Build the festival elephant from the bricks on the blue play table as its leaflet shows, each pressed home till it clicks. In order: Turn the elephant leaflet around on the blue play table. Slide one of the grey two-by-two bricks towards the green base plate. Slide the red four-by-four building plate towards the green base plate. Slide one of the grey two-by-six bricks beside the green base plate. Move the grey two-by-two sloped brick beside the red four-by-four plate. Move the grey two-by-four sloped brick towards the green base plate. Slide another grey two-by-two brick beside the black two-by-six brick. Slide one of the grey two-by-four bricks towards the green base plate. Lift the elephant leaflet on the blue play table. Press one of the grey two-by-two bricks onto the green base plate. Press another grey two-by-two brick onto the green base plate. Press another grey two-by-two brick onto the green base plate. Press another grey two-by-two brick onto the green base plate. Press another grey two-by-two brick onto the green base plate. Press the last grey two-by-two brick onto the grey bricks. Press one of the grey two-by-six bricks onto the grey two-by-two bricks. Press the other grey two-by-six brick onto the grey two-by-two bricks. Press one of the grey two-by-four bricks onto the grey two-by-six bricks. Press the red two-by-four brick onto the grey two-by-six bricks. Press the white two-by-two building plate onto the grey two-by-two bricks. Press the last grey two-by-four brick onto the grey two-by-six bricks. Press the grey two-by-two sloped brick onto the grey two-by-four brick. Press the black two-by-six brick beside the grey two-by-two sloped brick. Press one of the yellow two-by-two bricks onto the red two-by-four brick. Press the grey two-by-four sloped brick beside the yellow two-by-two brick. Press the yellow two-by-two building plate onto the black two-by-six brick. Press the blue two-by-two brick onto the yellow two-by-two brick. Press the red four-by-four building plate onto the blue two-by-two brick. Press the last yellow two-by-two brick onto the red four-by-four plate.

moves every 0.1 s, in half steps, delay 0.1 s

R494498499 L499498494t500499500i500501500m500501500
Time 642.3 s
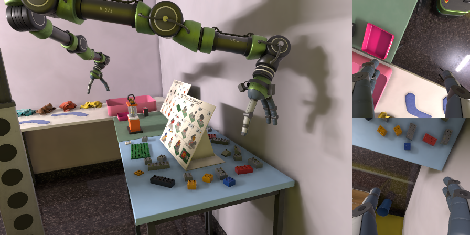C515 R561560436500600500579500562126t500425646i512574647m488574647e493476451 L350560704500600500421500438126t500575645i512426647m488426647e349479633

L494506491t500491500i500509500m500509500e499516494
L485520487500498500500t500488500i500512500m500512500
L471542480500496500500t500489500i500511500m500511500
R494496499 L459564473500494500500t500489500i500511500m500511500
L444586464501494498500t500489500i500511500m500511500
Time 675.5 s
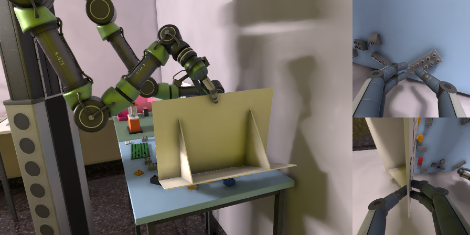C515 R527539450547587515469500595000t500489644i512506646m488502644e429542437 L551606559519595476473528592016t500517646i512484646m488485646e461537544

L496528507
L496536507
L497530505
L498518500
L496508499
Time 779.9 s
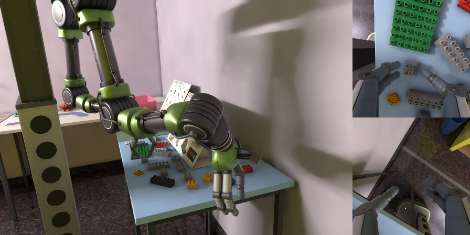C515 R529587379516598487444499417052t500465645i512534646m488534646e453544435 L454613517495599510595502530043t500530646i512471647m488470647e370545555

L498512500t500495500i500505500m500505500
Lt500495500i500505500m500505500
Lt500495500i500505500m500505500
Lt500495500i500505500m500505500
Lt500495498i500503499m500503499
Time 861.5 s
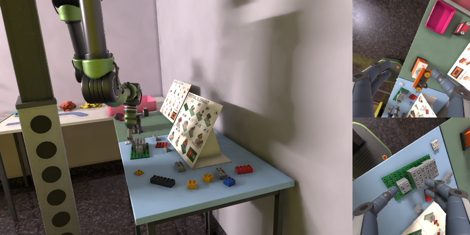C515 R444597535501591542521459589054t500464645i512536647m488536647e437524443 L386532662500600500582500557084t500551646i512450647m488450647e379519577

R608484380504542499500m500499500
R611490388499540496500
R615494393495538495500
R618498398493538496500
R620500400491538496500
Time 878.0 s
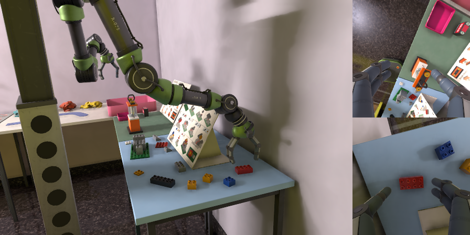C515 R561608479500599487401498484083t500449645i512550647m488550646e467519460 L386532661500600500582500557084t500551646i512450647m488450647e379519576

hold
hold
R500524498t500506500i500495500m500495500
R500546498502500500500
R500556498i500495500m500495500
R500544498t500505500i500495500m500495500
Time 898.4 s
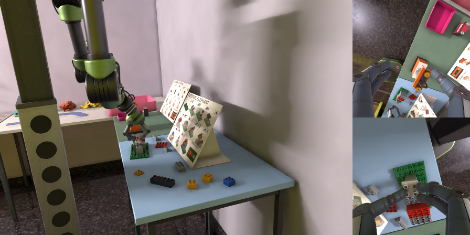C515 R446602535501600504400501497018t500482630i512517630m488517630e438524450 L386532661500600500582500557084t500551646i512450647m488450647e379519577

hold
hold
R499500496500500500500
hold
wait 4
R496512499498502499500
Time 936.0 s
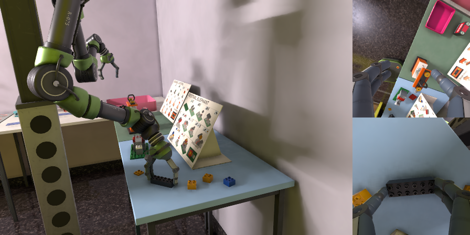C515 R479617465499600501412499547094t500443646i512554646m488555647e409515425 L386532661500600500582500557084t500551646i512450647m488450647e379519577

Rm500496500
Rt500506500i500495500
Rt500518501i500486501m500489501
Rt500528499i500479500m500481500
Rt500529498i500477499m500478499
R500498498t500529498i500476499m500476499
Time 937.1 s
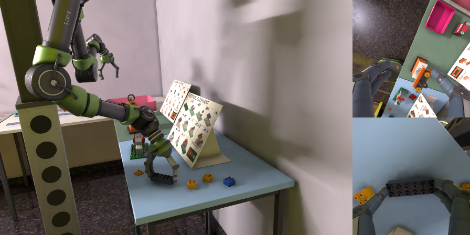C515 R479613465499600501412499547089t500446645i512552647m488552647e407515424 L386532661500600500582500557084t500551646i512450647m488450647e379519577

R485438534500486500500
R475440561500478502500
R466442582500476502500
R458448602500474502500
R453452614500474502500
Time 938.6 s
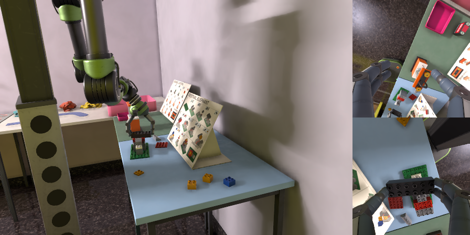C515 R448591538498600499400498497089t500446645i512552647m488552647e438524452 L386532662500600500582500557084t500551646i512450647m488450647e379519577

R465514578502478501500
R474514555502482501500
R486510530
R494504512
hold
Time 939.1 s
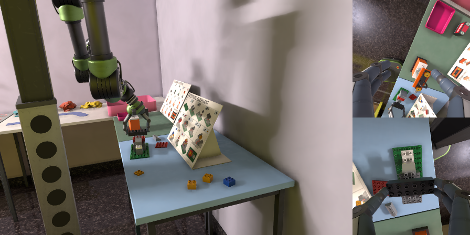C515 R443594550497600499401497485089t500446645i512552647m488552647e437523463 L386532661500600500582500557084t500551646i512450647m488450647e379519576

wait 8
R499498496
hold
hold
hold
R500502500499500496500
R499508502
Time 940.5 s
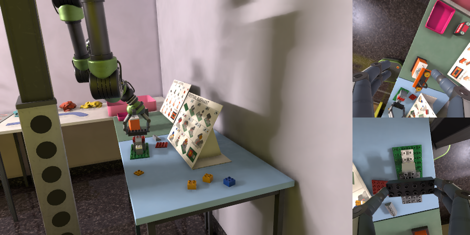C515 R443594550497600499401497485089t500446645i512552647m488552647e437523463 L386532661500600500582500557084t500551646i512450647m488450647e379519576

R498516500499498496500
R499522496
R501520494500500498500
R501518494
R501514496
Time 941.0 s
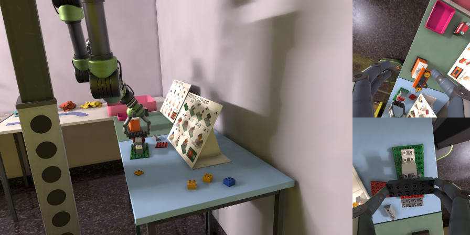C515 R443598550499600499401499485089t500446645i512552647m488552647e437523464 L386532661500600500582500557084t500551646i512450647m488450647e379519576

R499510496
R499508496
R499508496
hold
hold
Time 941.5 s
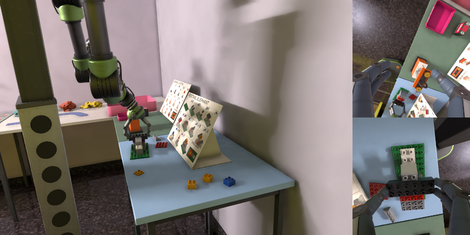C515 R443600550499600499401499485089t500446645i512552646m488552647e437523465 L386532661500600500582500557084t500551646i512450647m488450647e379519576

hold
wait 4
R499508496
R501514496502500501500
R501522494
R501522494501500504500
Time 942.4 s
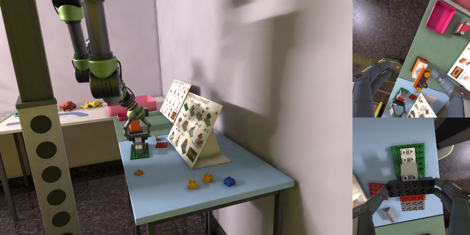C515 R443601550499600499401499485089t500446645i512552646m488552647e437523465 L386532661500600500582500557084t500551646i512450647m488450647e379519576

hold
R501518494
hold
hold
hold
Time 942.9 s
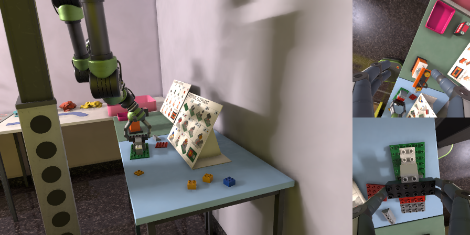C515 R443602550497600499401497485089t500446645i512552646m488552647e437523465 L386532661500600500582500557084t500551646i512450647m488450647e379519576

R501504494t500522500i500481500m500482500
R499496496500500498500t500507500i500494500m500494500
R499494496t500499500i500501500m500501500
Rt500498500i500502500m500502500
Rt500497500i500503500m500503500
Rt500497500i500504500m500504500
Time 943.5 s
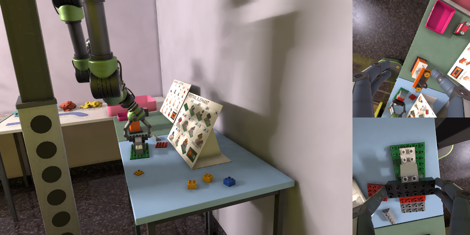C515 R444602550498600499401498485094t500443645i512555646m488554647e437523465 L386532662500600500582500557084t500551646i512450647m488450647e379519577

Rt500494500i500507500m500507500
R500498498t500496500i500505500m500505500
R500490498
R500478498
R500460498
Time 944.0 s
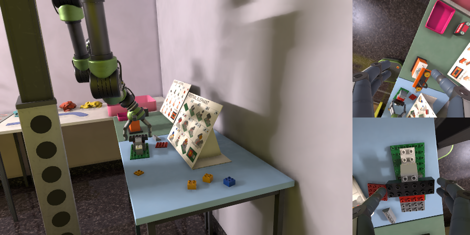C515 R443600550498600499401498485105t500438645i512560646m488560647e437523464 L386532661500600500582500557084t500551646i512450647m488450647e379519576

R500448498t500500501
R499446496
R499454496
R499470496
R500486498
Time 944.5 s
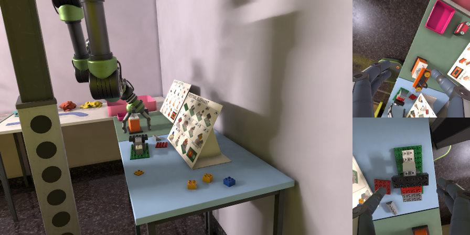C515 R443591550498600499401498485105t500438646i512561646m488560647e437523462 L386532661500600500582500557084t500551646i512450647m488450647e379519576

hold
hold
R511498487500504500500t500503500i500495500m500496500
R524496472500510500500t500511500i500488500m500488500
R545496448500518500500i500488500
R562498432502522500500t500511500i500488500m500489500
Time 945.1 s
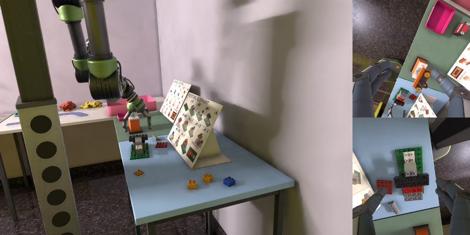C515 R445590548498600499401498487097t500442646i512556646m488556647e437523461 L386532662500600500582500557084t500551646i512450647m488450647e379519576

R582504411500524500500t500511500i500488500m500488500
R595510398500524498500t500511500i500488500m500488500
R602514390500524498500t500511500i500489500m500488500
R603516388500524498500t500505500i500495500m500495500
R603516388500522498500t500505500i500496500m500496500
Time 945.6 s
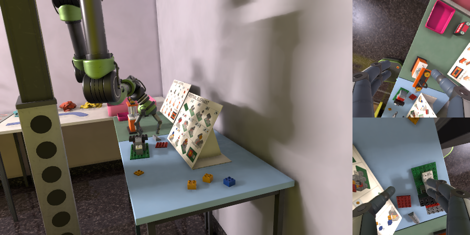C515 R462591530498600500400498504062t500459646i512538646m488538647e438524446 L386532661500600500582500557084t500551646i512450647m488450647e379519576

R603518388500520498500t500502499i500498500
R604520389500520498500t500507498i500494499m500494499
R602522390500520498500t500502500i500499500m500498500
R600524392500518498500m500501500
R598526393500518498500m500502501
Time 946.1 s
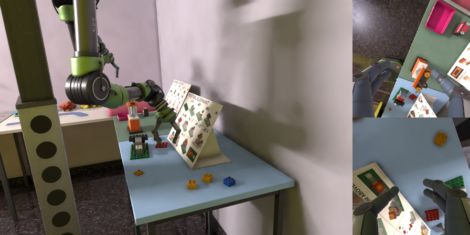C515 R485595507497600500402497520049t500466645i512532646m488532646e430522435 L386532661500600500582500557084t500551646i512450647m488450647e379519577

R599526395500518498500m500501500
R599528395500520498500
R599530395500522498500
R597532397500522498500
R591532405500522498500
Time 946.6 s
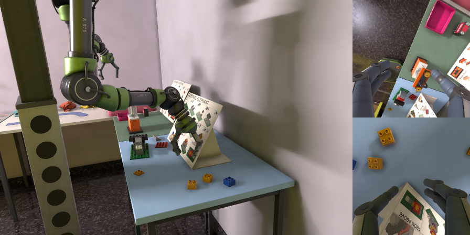C515 R506601484497600501406497534052t500465646i512533646m488534647e424522440 L386532661500600500582500557084t500551646i512450647m488450647e379519577

R579530418500520498500
R561526436500518498500
R544520453500514498500
R524512472
R511504485498504499500
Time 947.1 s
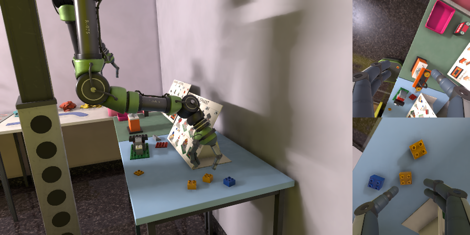C515 R522607468498600502412497547052t500465646i512533646m488534647e430524448 L386532661500600500582500557084t500551646i512450647m488450647e379519577

hold
hold
hold
hold
hold
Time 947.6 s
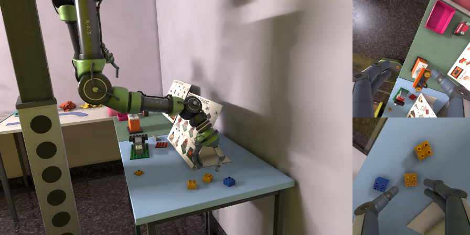C515 R523608467498600500413498549052t500465646i512533646m488534647e432524448 L386532661500600500582500557084t500551646i512450647m488450647e379519577

R500524500t500505500i500495500m500495500
R502546501
R500556502502502500500t500505500i500495500m500495500
R500544502t500506500i500495500m500495500
R500526498t500506500i500495500m500495500
Rt500506500i500495500m500495500
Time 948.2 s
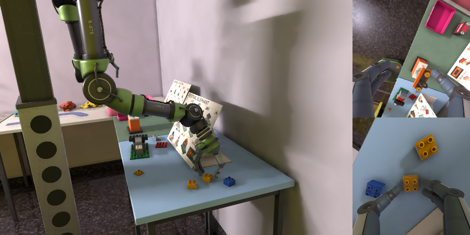C515 R524616467498600501413498550038t500472646i512527646m488528647e435524450 L386532661500600500582500557084t500551646i512450647m488450647e379519577

Rt500506500i500495500m500495500
R498500499t500506500i500495500m500495500
Rt500506500i500495500m500495500
Rt500505498i500497499m500497499
Rt500514494i500490496m500490496
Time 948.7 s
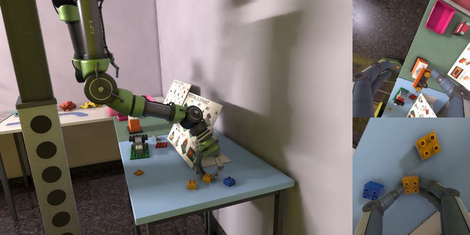C515 R524617467498600501413498550028t500478646i512522647m488522647e436524450 L386532661500600500582500557084t500551646i512450647m488450647e379519577

Rt500523489i500483493m500483493
Rt500524489i500479492m500483494
Ri500474491m500491498
Rt500519492i500472490m500497500
Ri500471489
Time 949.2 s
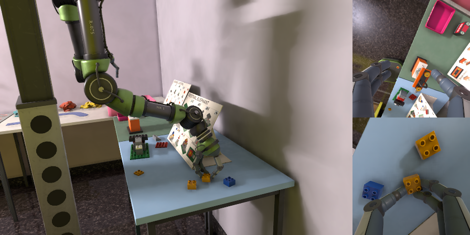C515 R524617467498600501413498550016t500484643i512525647m488510643e436524450 L386532661500600500582500557084t500551646i512450647m488450647e379519577

Rt500518492
R500498498
R500490498
R500478498
R500462498
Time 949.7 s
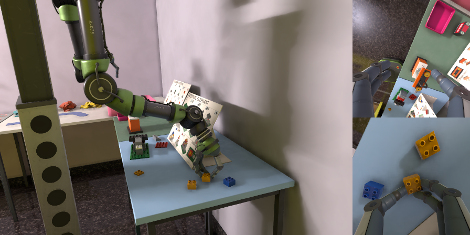C515 R524616467498600501413498550016t500485643i512525647m488511643e435524449 L386532661500600500582500557084t500551646i512450647m488450647e379519577

R498446500500498500500
R491430506500492500500
R480420519500486500500i500470488m500498500
R457414545500480502500
R435414573500476502500
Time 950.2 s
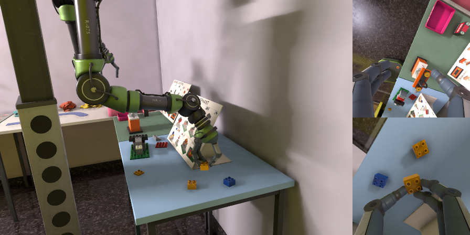C515 R522603469498600501411498545016t500485643i512525647m488511644e430524448 L386532661500600500582500557084t500551646i512450647m488450647e379519577

R416424596500476502500
R404438607500476502500
R399452612500480502500
R397464612500480502500
R397472614501482504500
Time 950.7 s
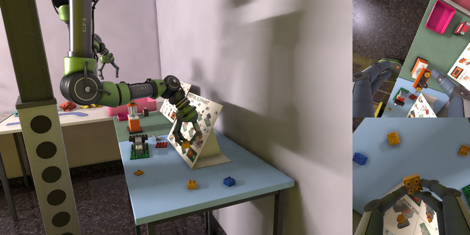C515 R501588493498600500404498528016t500485643i512525647m488511644e425522437 L386532661500600500582500557084t500551646i512450647m488450647e379519577

R396478617503482503500
R394482619503484503500t500517493i500469487m500499500
R393488622502484501500
R391494622500484502500
R389498624501482504500
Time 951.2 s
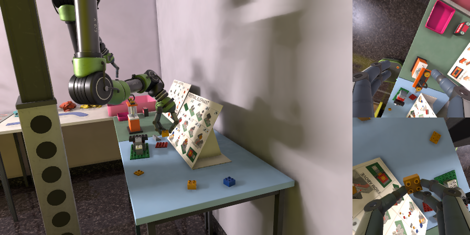C515 R481584516497600500401497517016t500484643i512525647m488511644e433523438 L386532661500600500582500557084t500551646i512450647m488450647e379519577

R388502627501482504500
R388506627503480503500
R388512625503480503500
R391520622503478503500
R402528609501478504500
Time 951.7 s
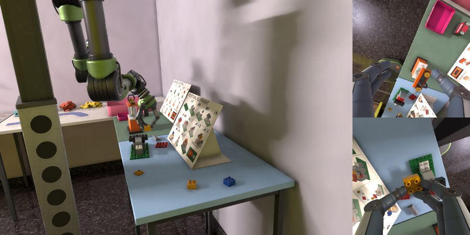C515 R455586545496600499400496501016t500484643i512525647m488511644e438524460 L386532661500600500582500557084t500551646i512450647m488450647e379519577

R419534591500476502500
R441536563500478502500
R462536540502480501500i500469486m500500501
R482524519
R493512504502494501500
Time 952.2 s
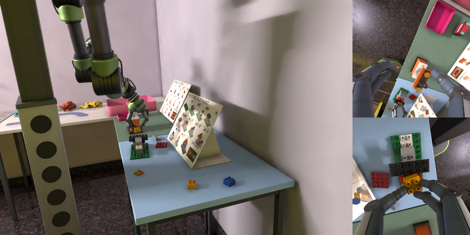C515 R442594560495600498401495486016t500484643i512525646m488511644e436521473 L386532662500600500582500557084t500551646i512450647m488450647e379519576

hold
hold
hold
hold
hold
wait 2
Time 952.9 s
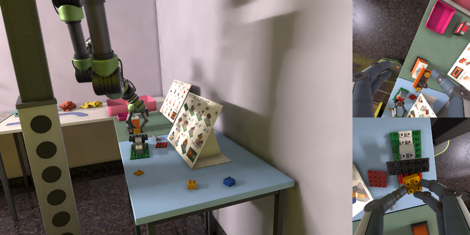C515 R442594560495600499401494485016t500484643i512525646m488511644e436521473 L386532661500600500582500557084t500551646i512450647m488450647e379519576

R500484492
R500468484500500502500
R501454461
R502452432499500504500
R504462392
R505480361499500504500
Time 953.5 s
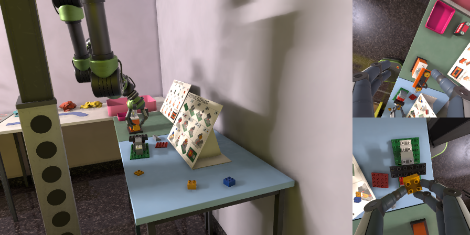C515 R442587553493600499401493485016t500484643i512525646m488511644e437523462 L386532662500600500582500557084t500551646i512450647m488450647e379519576

R504508341t500517493i500469485m500501500
R503534339499500504500
R505566353499500504500
R505590372
R502606405499500504500
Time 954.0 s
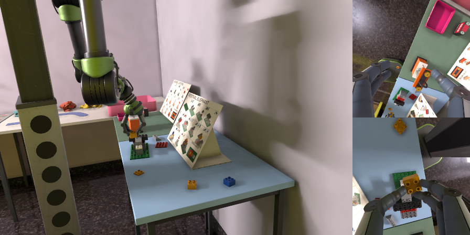C515 R443590524491600499402490485017t500484644i512524646m488511644e440523436 L386532661500600500582500557084t500551646i512450647m488450647e379519576

R501606436
R500588465
R500566482
R498538492
hold
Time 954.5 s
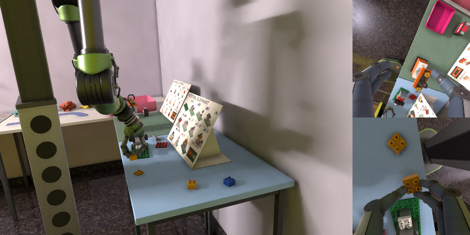C515 R444610510489599498402488485017t500484644i512524646m488511644e440521428 L386532661500600500582500557084t500551646i512450647m488450647e379519577

Rm500502501
hold
hold
R502512500
R501524498
R500528498
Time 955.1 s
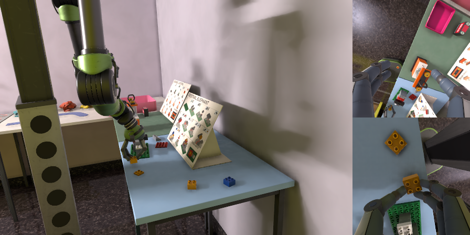C515 R444614510489599498402488485017t500484644i512524646m488511645e440522430 L386532661500600500582500557084t500551646i512450647m488450647e379519577

R500522498
R500512498
hold
hold
hold
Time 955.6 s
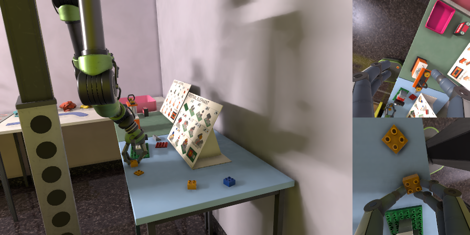C515 R444617510489599498402488485017t500484644i512524646m488511645e440522431 L386532661500600500582500557084t500551646i512450647m488450647e379519577

Rt500509497i500484494m500501500
R500500498t500499500i500499500m500499500
Rt500498500i500501500m500502500
Rt500498500i500502500m500503500
Rt500497500i500503500m500505500
Rt500491500i500508500m500514501
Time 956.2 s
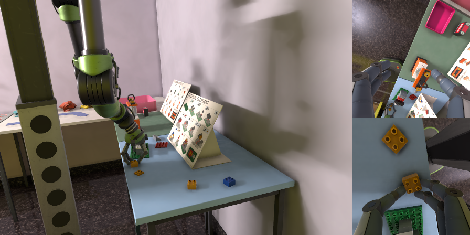C515 R444618510489599498402488485022t500481644i512527646m488513645e440522431 L386532661500600500582500557084t500551646i512450647m488450647e379519577

Rt500486501i500512500m500518502
Rt500488501i500508500m500516501
Rt500492501i500502500m500510501
Ri500498500
hold
